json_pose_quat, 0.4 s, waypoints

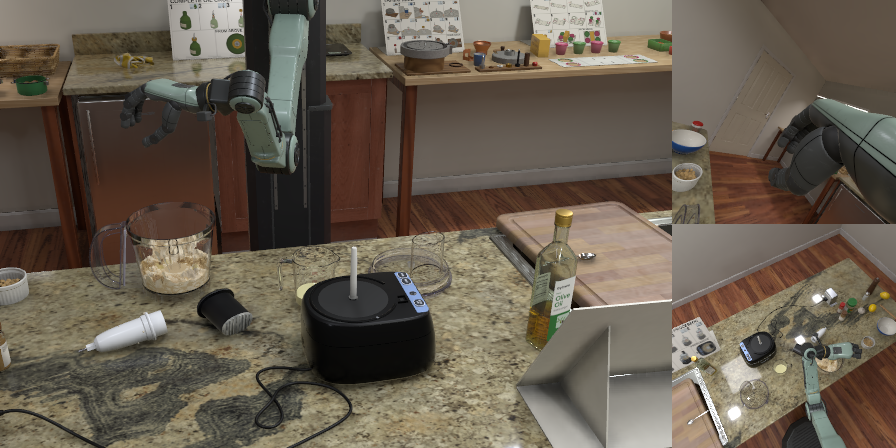R 460 -381 352, -22 -60 -77, -44 -65 63, 37, tips 20 28 148, 27 84 150, 5 85 150, -16 85 145. Base. Camera 2021 -241 873, -88 16 -44, 18 98 1
{"arm": {"position": [0.460, -0.381, 0.352], "rotation": [0.337, 0.907, -0.252, -0.028], "gripper": 0.037, "thumb": [0.020, 0.028, 0.148], "index": [0.027, 0.084, 0.150], "middle": [0.005, 0.085, 0.150], "ring": [-0.016, 0.085, 0.145]}, "base": [0.000, 0.000, 0.000]}

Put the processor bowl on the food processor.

{"arm": {"position": [0.460, -0.380, 0.353], "gripper": 0.038}, "base": [0.025, 0.002, 0.180]}
